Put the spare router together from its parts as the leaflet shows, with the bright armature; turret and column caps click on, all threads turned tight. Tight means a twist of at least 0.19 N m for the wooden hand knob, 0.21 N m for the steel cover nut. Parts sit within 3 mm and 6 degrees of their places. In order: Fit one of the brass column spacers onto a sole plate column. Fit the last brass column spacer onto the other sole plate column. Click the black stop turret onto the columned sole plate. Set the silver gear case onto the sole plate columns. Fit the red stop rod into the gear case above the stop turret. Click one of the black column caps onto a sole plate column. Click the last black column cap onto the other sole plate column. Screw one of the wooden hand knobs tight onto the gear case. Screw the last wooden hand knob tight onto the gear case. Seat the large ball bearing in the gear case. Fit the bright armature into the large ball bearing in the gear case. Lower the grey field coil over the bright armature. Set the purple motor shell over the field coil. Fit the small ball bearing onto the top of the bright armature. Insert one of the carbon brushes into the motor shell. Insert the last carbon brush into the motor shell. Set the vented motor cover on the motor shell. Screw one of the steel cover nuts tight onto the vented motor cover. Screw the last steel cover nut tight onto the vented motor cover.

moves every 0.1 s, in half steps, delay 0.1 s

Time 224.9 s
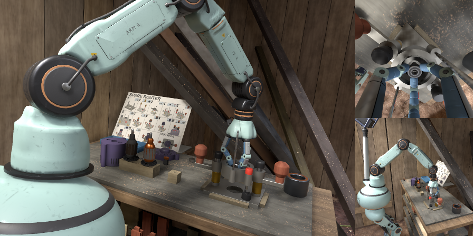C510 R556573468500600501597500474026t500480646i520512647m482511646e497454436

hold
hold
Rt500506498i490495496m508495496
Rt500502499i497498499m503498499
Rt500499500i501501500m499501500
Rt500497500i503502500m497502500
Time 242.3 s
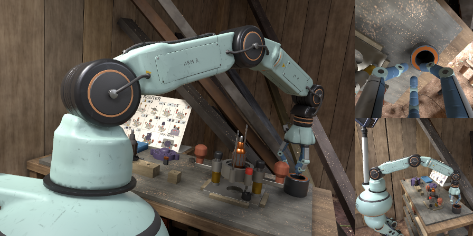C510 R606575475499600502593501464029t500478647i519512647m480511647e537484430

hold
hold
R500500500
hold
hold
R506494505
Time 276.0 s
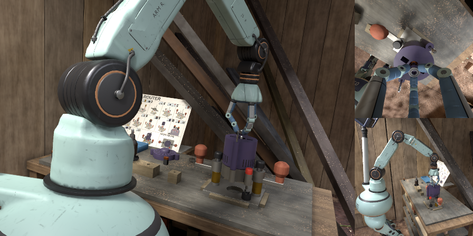C510 R556544468500600500594500465020t500483646i516509646m484509645e499437420

R500512500
R500512500
R500510500
R500510500
R500508500
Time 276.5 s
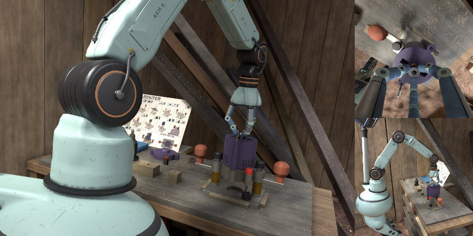C510 R556547468499600501593501464020t500483646i516509646m484509645e500437421

R499506502
hold
R500500500t500506497m509496496
hold
Rt500505498i492495496m507497497
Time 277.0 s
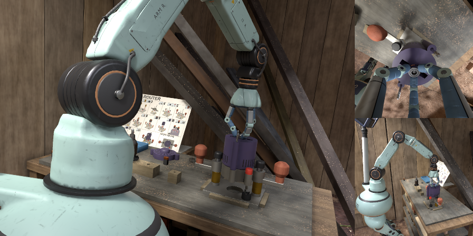C510 R556548468499600501593501464020t500482646i516509646m484509645e501438421

Rt500502499i497498499m502499499
Rt500499500i501501500m499500500
Rt500497500i503502500m497501500
Rt500497500i503502500m497502500
Rm498501500
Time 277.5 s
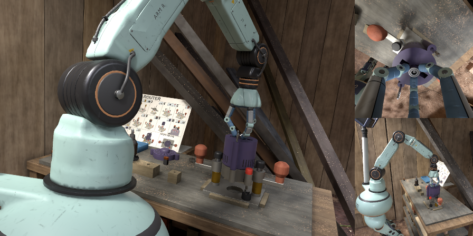C510 R556548468499600501593501464025t500480646i518511646m482510646e501438421

Rm499500500
hold
hold
Rm501500500
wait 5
Ri501501500
hold
Rt500495500i504502500m496502500
hold
Rt500496501m496502501
Rt500498501
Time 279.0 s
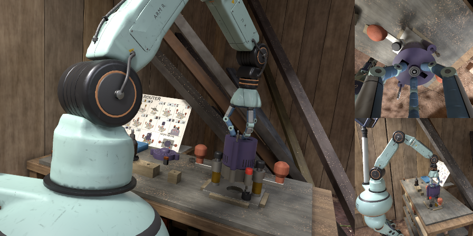C510 R556548468499600501593501464035t500474646i522513646m478512646e501438421

Ri501501501m498501501
Rm498501501
Rt500499500m498502501
hold
Ri501500500m498502501
hold
Rm497502501
R500500500
R503494499
R503488499
R503486499m500500499
R502488501498500499500m501499499
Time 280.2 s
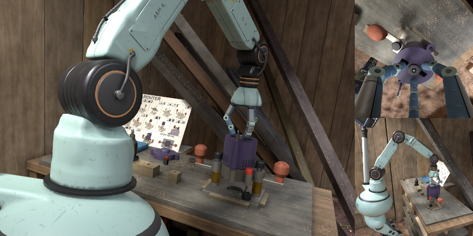C510 R556547468499600501593501464040t500473647i524514647m475515647e500437421

hold
R500498500
hold
Rt500511500i491495500m509495500
Rt500512500i490494500m510494500
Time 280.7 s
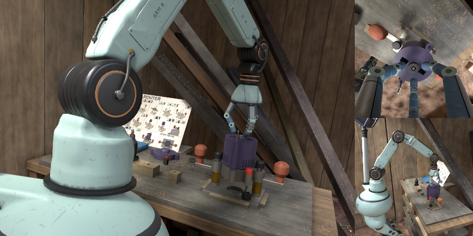C510 R556545468500600500593500464039t500473647i524514647m476514646e500437420

Rt500512500i489494500m510494500
Rt500506500i495497500m505497500
Rt500503500i496498500m505498500
Rt500504498i495497498m504498498
Rt500510495i487493493m512493493
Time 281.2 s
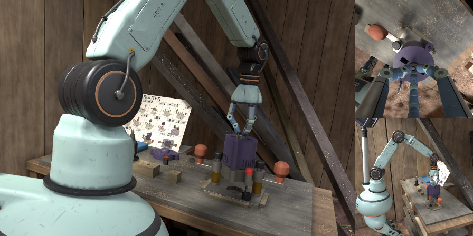C510 R556545468500600500593500464010t500488646i512507647m488507646e500437420

Rt500500501i499500500m501499500
Rt500497502
Rt500496502
Ri502501501
hold
hold
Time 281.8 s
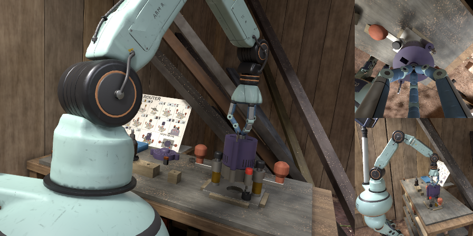C510 R556545468500600500593500464008t500488647i510506646m489506646e500437420

R500502500
R500506500
R500510500
R499510502
R499508502
R500508500
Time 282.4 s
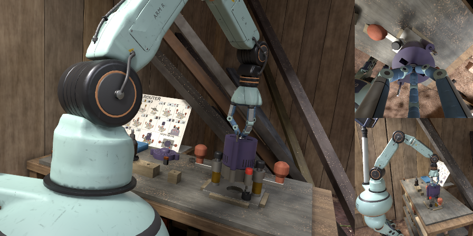C510 R556547468500600500593500464008t500488647i510506646m489506646e500437421

hold
hold
Rm499501501
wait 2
Rm499501502
hold
Rm498501502
hold
Rm497502502
R500496500
R500484500t500498500i502501500m495503502
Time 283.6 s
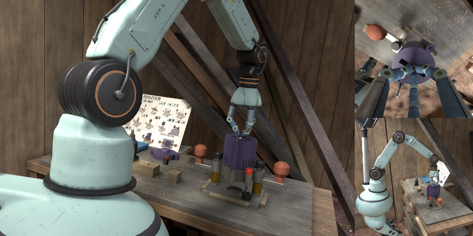C510 R556547468500600500593500464009t500488647i511506647m489506647e500438421

R500474500t500490500i509505500m489506500
R500472500m492505499
R500480500m495503499
R500492500
hold
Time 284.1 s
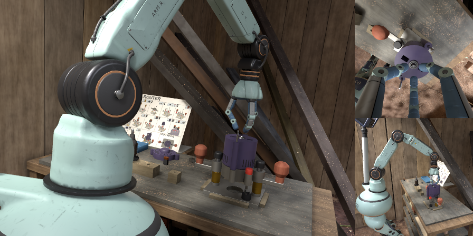C510 R556542468500600500593500464028t500478647i519511647m481511647e499436420

hold
hold
R496492503500498500500
R492486507500494500500
R478490522500490500500
R463502537500486500500
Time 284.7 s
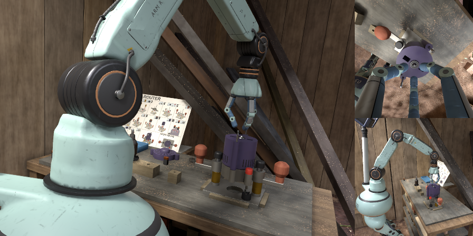C510 R555540469500600500594500467029t500478647i520511647m480511647e498435419

R448518550500482500500
R438532560500478500500
R433540565500476500500
R434544563500474500500
R434546563502474501500
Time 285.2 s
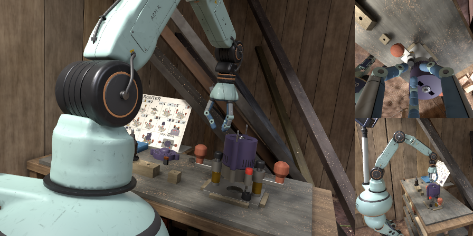C510 R539547484500600499599500485029t500478647i520511647m480511647e494438426

R433548562501474503500
R433546565502474501500
R433546565502474501500
R433548562502476501500
R434548563500476500500
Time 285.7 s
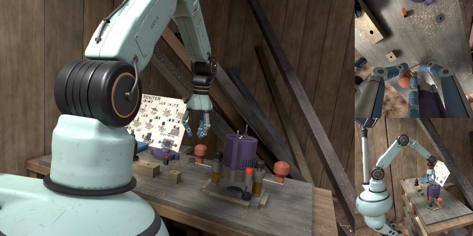C510 R519561503500600499599500512029t500478647i520511647m480511647e489447440

R434548563500474500500
R435550561502474501500
R436552560502476501500
R441554555502476501500
R452556545502478501500
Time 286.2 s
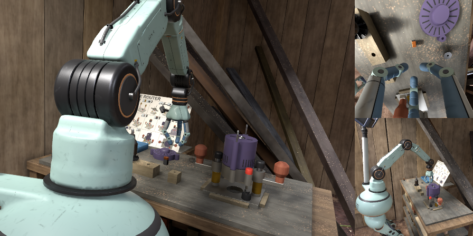C510 R503573517500600499595501533029t500478647i520511647m480511647e485456451

R465552534500482500500
R482540518500488500500
R493528505
R499514502
R500504500502500501500
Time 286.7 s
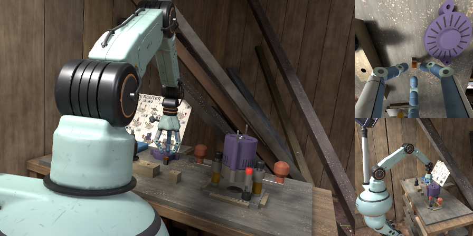C510 R497584523500600499590501544029t500478647i520511647m480511647e482466458

hold
hold
hold
R499512502
R499526502
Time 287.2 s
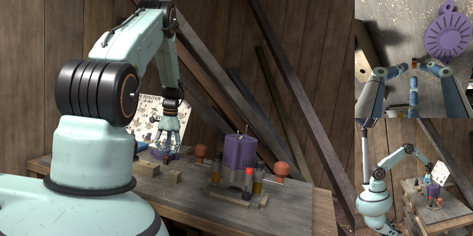C510 R497585523499600499590501544029t500478647i520511647m480511647e482466458

R499530502
R502528501
R502518501
R500506500
hold
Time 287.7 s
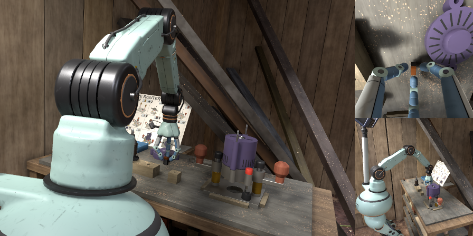C510 R497591524499600499590501544029t500478647i520511647m480511647e482471460

Rt500505500i495497500m505497500
hold
Rt500505500i495497500m505497500
Rt500505500i495497500m505497500
Rt500505500i495497500m505497500
Rt500505500i495497500m505497500
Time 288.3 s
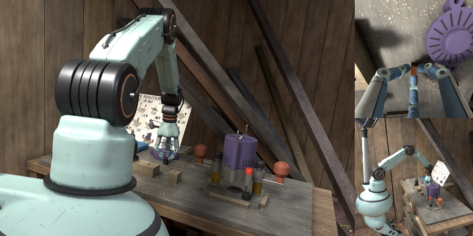C510 R497591524499600499590501544016t500484647i514508647m486508647e482471460

Rt500502499i497498498m503498498
Rt500505497i493496496m507496496
Rt500509495i489493493m511493493
Rt500510495i488492493m512493493
Rt500510495i488492493
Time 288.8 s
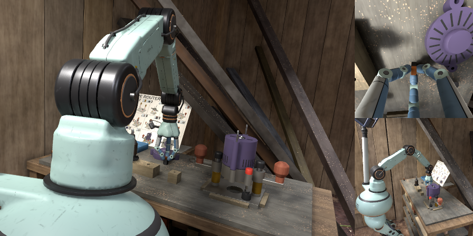C510 R497591524499600499590501544010t500486646i511507646m489506646e482471461

hold
Rt500510495i488492493
Ri488492492m511493493
hold
R500498500i488491492
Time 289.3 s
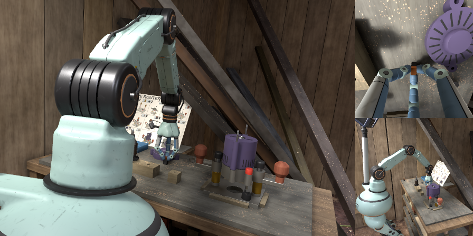C510 R497591524499600499590501544009t500487646i511507646m490506646e482471461

R500488500t500511495
R500472500
R500448500
R503424499500498500500
R512408490
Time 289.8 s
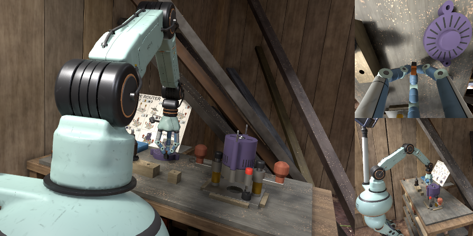C510 R497583524499600500590501544009t500487646i511507646m490506646e482467459

R522404478500498500500
R539412464500496500500
R556424452
R565438443497496501500
R570448437
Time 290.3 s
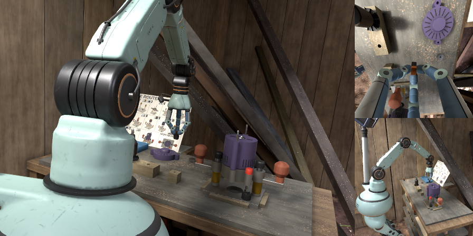C510 R507559515499600500589501546009t500487646i511507646m490506646e484451447

R574458434500498500500t500511494i489490493m510494494
R577462432500496500500
R577464432498496499500
R577464432
R578464430498498499500
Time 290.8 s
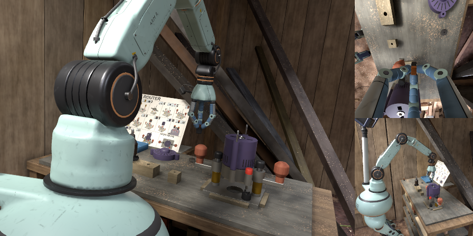C510 R527548497499600500587501549009t500487646i511506646m490506646e490442434

R577464432498496499500
R577464432
R577466432498496499500
R577468432
R577470432498498499500
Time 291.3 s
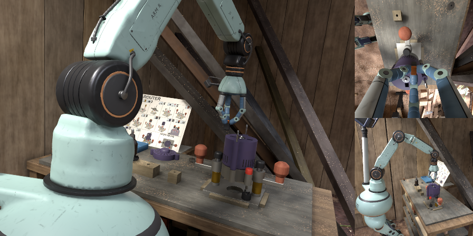C510 R551538477499600500585501552009t500487646i511506646m490506646e497436422

R575474432498498499500
R569484439501496498500
R554504451
R536520469498498499500i489489492
R518528487
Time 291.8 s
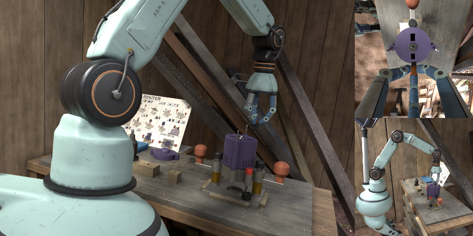C510 R566536463499600500584501554009t500487646i511506646m490506646e502436417

R504526496
R498516499
hold
Rm509494495
hold
Rt500510495i491491494m506495497
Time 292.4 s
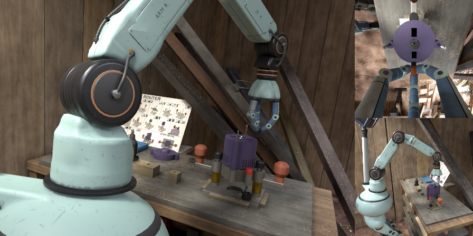C510 R568540462499600499584501554009t500487646i512506646m490506646e504438418

Rt500509496i493492495m504497498
hold
hold
R494500504501502503500i492492495
R487502509499504506500
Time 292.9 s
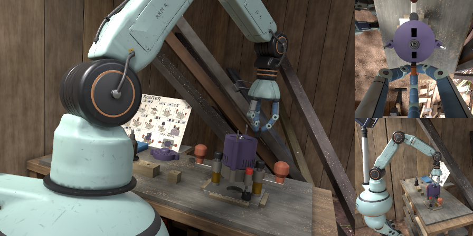C510 R568540462499600499584501554010t500486646i512506646m490506646e504438418

R482504513500506509500
R482504513500506509500
R487504507
R495506502
R499508502
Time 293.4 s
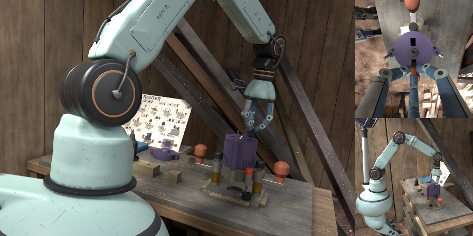C510 R563541465493600499586506551010t500486646i512506646m490506646e505439420

R500510500
R500512500
R500512500
R500512500
R500514500t501510495m504496498
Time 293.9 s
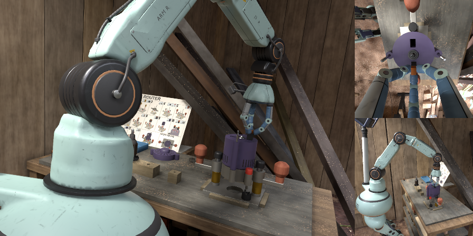C510 R563543465493600499586506551010t500486646i512506646m490506646e505440420

R500520500
R500522500
R500514500
hold
hold
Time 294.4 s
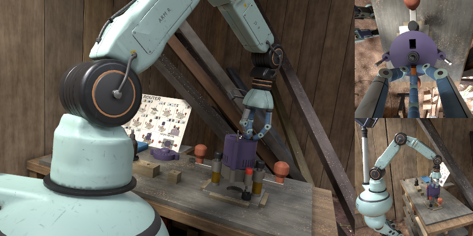C510 R563548465493600499586506551010t500486646i512506646m489506646e507441421

Rt500505498i496495498m502498499
Rt500499500i499500500m500499500
Rt500498500i502501500m498501500
Rt500496500i504502500m496502500
hold
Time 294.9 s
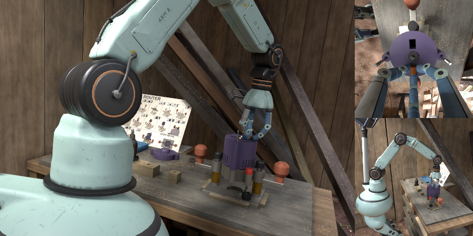C510 R563548465493600499586506551013t500484647i513507646m489506646e507441421

hold
Rm497502500
Ri502501501m497502501
Ri502501500
hold
Ri502502500
Ri500501500
Ri499500500
hold
Rm498502501
R500494500
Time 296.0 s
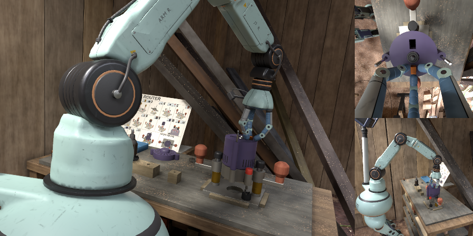C510 R563548465493600499586506551019t500481647i516509646m485508646e507441421

R500484500
R495472502
R482464504500502500500i501500500
R458468512500504500500t500496500i504502501m497501500
R431482521500506500500
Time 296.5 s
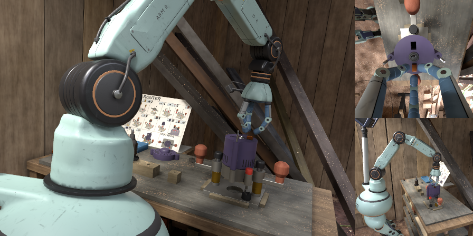C510 R559541466494600499587506549023t500481647i517509646m483510647e502437420

R411496529500506500500i503502500
R401506531500508500500m499501500
R399512532500508500500
R399514532500508500500
R400516530500508500500
